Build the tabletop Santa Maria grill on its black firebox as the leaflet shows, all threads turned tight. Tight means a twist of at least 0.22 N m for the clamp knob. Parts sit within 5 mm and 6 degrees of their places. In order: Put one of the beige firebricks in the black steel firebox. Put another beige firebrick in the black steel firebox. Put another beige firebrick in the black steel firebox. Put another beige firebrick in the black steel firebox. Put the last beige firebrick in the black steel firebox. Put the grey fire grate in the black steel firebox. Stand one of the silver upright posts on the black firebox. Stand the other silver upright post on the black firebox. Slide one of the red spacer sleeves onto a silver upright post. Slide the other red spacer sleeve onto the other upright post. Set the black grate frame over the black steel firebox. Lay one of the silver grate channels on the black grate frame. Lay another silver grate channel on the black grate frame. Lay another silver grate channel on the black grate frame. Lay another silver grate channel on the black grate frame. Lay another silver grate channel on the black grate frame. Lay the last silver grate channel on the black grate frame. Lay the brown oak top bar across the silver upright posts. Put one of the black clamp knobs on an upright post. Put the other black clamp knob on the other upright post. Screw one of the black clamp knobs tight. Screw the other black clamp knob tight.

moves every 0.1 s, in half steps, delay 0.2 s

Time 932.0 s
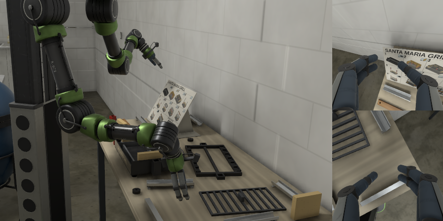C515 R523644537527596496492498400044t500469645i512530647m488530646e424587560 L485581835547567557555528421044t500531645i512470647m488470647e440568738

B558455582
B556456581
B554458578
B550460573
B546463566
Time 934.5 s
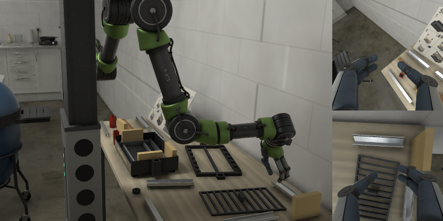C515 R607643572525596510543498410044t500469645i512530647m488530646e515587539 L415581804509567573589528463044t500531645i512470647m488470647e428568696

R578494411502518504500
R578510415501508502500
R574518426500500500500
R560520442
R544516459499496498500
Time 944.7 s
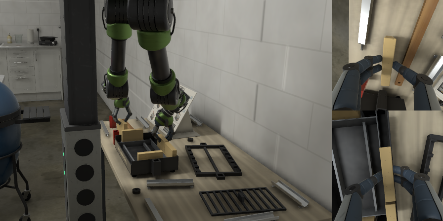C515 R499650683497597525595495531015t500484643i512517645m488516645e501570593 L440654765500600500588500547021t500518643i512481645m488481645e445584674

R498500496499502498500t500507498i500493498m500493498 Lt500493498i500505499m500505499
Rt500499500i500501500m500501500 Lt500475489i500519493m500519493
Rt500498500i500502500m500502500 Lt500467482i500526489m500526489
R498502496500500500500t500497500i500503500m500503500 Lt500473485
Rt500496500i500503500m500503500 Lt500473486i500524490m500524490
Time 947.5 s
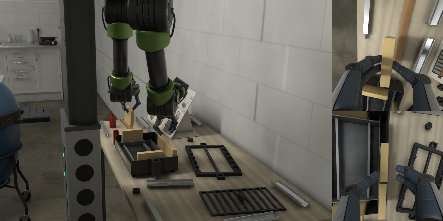C515 R503637677504594535587479545034t500474645i512525646m488525647e498578581 L454633757488599500592511539016t500515643i512483645m488483645e451587666

R540494468513456473500 L602466401500506500500
R541496466511456474500 L598474393
R543498465510454475500 L593480387500504496500
R544498464506452477500 L587486381499502494500
R543498462505452479500 L579488378498502492500
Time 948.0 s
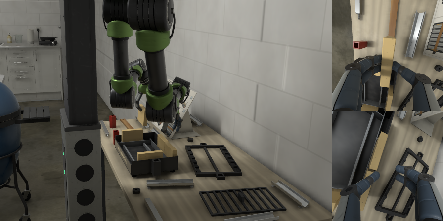C515 R511635672508589546566461564034t500474645i512525646m488525647e498582574 L474627739486599501593513535015t500515643i512483645m488483645e454590651

R545500461505452479500 L567490380497502490500
R546500458503452480500 L552490388496502488500
R547502456502450481500 L535492410496502488500
R547502456501450484500 L518492435496502488500
R548504453502448486500 L508494462
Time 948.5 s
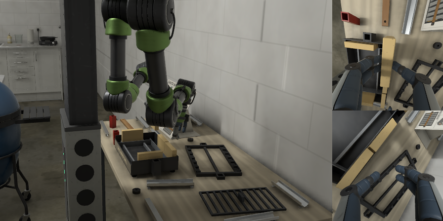C515 R520636665504586551536451579034t500474645i512525646m488525647e498584569 L489626717491600501594508533015t500515643i512483645m488483645e451590633

R549504450500448487500 L501494479
R549504446500448487500
R549504441500448487500
R545508434501448488500
R544508428499448489500
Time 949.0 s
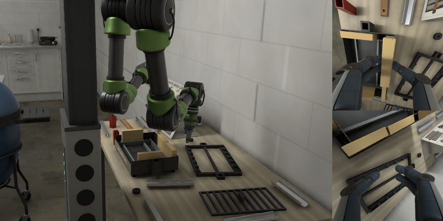C515 R529636657495586551503449586034t500474645i512525646m488525647e500586564 L490625711496600499594504532015t500515643i512483645m488483645e448589627

R545508421499448489500
R544510415499448489500 L499496498
R545512407499448489500
R544514401499448489500 Lt500475487
R545516396499448489500
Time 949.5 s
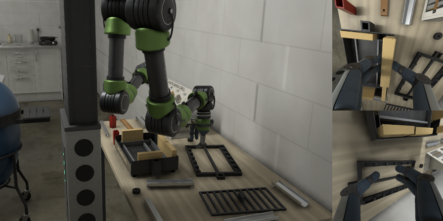C515 R538638643483586548470449581034t500474645i512525646m488525647e500588556 L490625711496600499594504532015t500515643i512483645m488483645e448589627

R544518394499448489500
R545520391498448487500
R546522393498448487500
R547524399497448486500
R547526404497448486500
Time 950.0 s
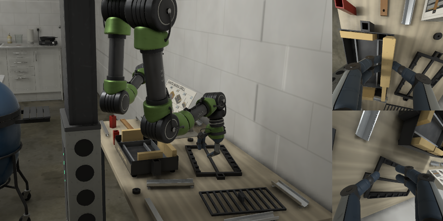C515 R547642623474588540441453566034t500474645i512525646m488525647e497590546 L490625711496600499595504532016t500515643i512483645m488483645e448589627

R548526410496450484500
R548526415496450484500
R549524421495450482500
R548526423495450482500
R550526427494450480500
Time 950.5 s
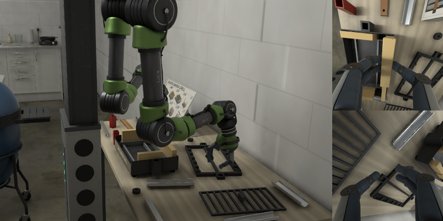C515 R556647606470591529419460542034t500474645i512525646m488525647e493590540 L490625711496600499595504532016t500515643i512483645m488483645e448589627

R549526430494452479500
R548526432491452478500
R548526435490454476500
R549526437489454474500
R548526440488456472500
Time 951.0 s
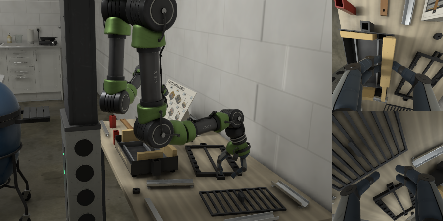C515 R566652592475595516405472514034t500474645i512525646m488525647e492590538 L491625711496600499595504532016t500515643i512483645m488483645e448589627

R545524443486458473500
R542522449485464476500
R531518459488472481500
R521512471493480486500
R511506483495488491500
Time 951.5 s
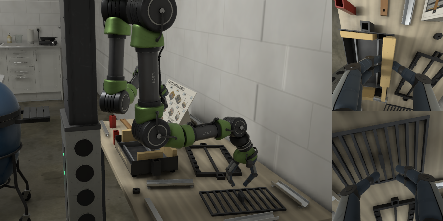C515 R575657581488599502401488489034t500474645i512525646m488525647e489590536 L490625711496600499594504532016t500515643i512483645m488483645e448589627

R506502490
hold
hold
hold
Lt500475488
hold
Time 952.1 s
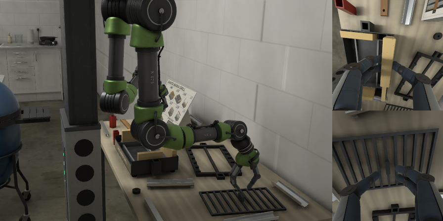C515 R578658578493600499402493482034t500474645i512525646m488525647e488590536 L490625711496600499594504532016t500515643i512483645m488483645e448589627

hold
hold
hold
R497500499 L497498499
hold
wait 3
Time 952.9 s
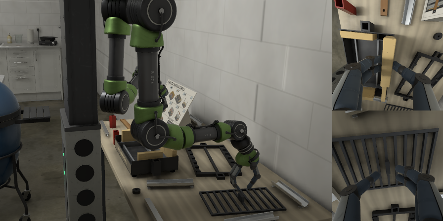C515 R578658578493600499402493482034t500474645i512525646m488525647e488590536 L490625711496600499594505532016t500516643i512483645m488483645e448589627

L494502496497500499500
L489510497
L488526495
L493542495
L499560498
L503568501
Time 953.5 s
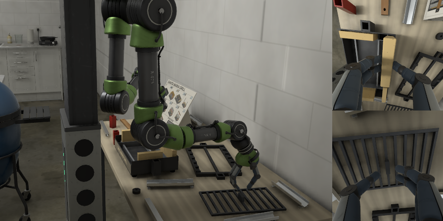C515 R578658578493600499402493482034t500474645i512525646m488525647e488590536 L489628711496600498595505532016t500516643i512483645m488483645e449589627

L506564504
L506552504
L504540503
L502530499
L499524498
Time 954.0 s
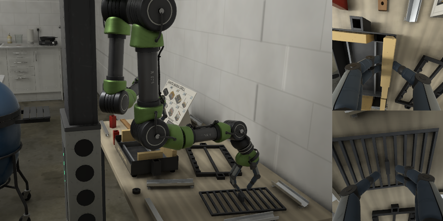C515 R578658578493600499402493482034t500474645i512525646m488525647e488590536 L490640712496600498594505532016t500516643i512483645m488483645e448589626

L498520496
hold
hold
hold
hold
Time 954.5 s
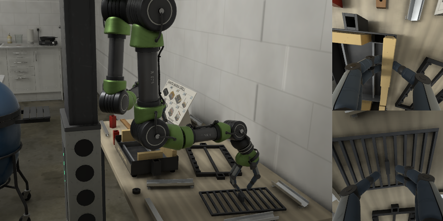C515 R578658578493600499402493482034t500474645i512525646m488525647e488590536 L490645712496600498594505532016t500516643i512483645m488483645e448589625

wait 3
R497514499
R496528500t500504500i500496500m500496500 L497500499
R496544500t500504499i500497499m500496499 L497510499
R496550500t500513496i500490498m500489497 L498524496503502501500
R495546498t500502500i500499500m500499500 L498526496
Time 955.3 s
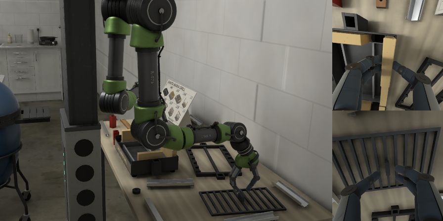C515 R578661579493600499402493482031t500476645i512524646m488523647e489590536 L490646712496600498594505532016t500516643i512483645m488483645e448589625

R495538498t500510497i500492498m500492498 L497524495
R496524497t500497502i500500501m500501501
Rt500506499i500495499m500494499
Rt500495502i500502501m500503501 Lt500475488i500525487m500525487
Rt500500501i500499501m500499501 L499502498t500481492i500520491m500519491
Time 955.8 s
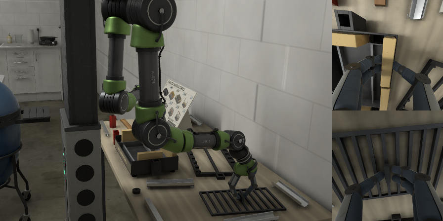C515 R577668579493600499402493482016t500484644i512517645m488517645e490590536 L490650711495600499595505532016t500516643i512483645m488483645e448589625

Rt500501501i500498501m500498501 Lt500493498i500507498m500507498
Rt500503501i500497501 Lt500501500i500499500m500499500
Rt500503500i500496500m500496500 Lt500502500i500498500m500498500
Rt500504500i500496500m500496500 Lt500503500i500497500m500497500
Rt500499500i500495500m500496500 Lt500503500i500497500m500497500
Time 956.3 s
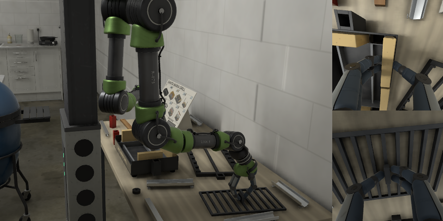C515 R577669578493600499402493482012t500485645i512515647m488514646e490590537 L490650711496600499595504532019t500518644i512481646m488482646e448589625

Rt500499500i500495500m500501500
Rt500512495i500491496m500491496 Lt500502500i500498500m500498500
Rt500525487i500483491m500481491 Lt500503501i500498501m500498501
Rt500533479i500476486m500474486 Lt500504502i500497501m500497501
Rt500531480m500475487
